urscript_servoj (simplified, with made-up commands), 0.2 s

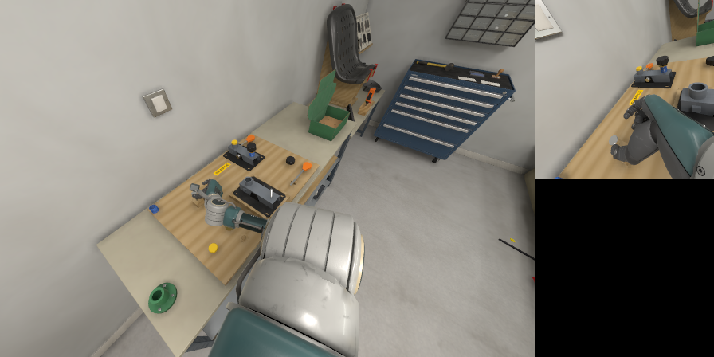R joints -10 26 2 106 -29 -55 133, 521 -404 147, 85 -1 -53, -1 -100 1, 36, tips 15 12 124, 15 82 125, 7 44 74, -10 40 66, -21 39 60. Torso joints 812. Base. Head -68 49. Camera 81 -77 750, 24 -61 -75, -93 -37 0
servoj([-0.1733, 0.4583, 0.0289, 1.8436, -0.5081, -0.9559, 2.3275])
rq_move(161)
set_thumb([0.015, 0.012, 0.124])
set_index([0.015, 0.082, 0.125])
set_middle([0.007, 0.044, 0.074])
set_ring([-0.010, 0.040, 0.066])
set_little([-0.021, 0.039, 0.060])
set_torso([0.812])
set_base([0.000, 0.000, 0.0000])
set_head([-1.1936, 0.8500])

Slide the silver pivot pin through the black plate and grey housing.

servoj([-0.1555, 0.4324, 0.0193, 1.7916, -0.5525, -0.8987, 2.3623])
rq_move(160)
